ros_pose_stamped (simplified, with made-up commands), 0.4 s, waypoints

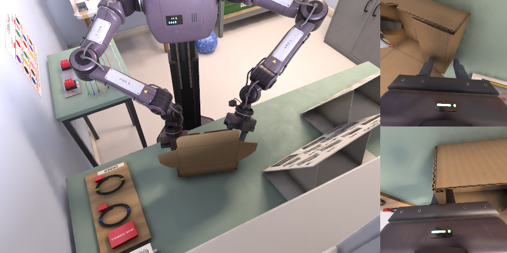R 537 -97 875, 48 -2 -88, 3 100 0, 9. L 537 123 930, 47 -38 -80, 0 90 -43, 50. Base. Camera 1094 -67 1764, -63 4 -78, 13 99 -6
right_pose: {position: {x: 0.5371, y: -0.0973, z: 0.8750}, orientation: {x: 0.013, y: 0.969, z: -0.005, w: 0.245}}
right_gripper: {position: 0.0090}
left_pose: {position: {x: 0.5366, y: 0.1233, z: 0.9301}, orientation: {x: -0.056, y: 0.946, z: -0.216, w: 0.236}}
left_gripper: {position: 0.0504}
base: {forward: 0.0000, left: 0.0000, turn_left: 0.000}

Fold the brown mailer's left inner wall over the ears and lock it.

right_pose: {position: {x: 0.5360, y: -0.0977, z: 0.8643}, orientation: {x: 0.014, y: 0.970, z: -0.003, w: 0.242}}
right_gripper: {position: 0.0055}
left_pose: {position: {x: 0.5397, y: 0.1223, z: 0.8932}, orientation: {x: -0.018, y: 0.969, z: -0.064, w: 0.239}}
left_gripper: {position: 0.0474}
base: {forward: 0.0000, left: -0.0001, turn_left: 0.000}
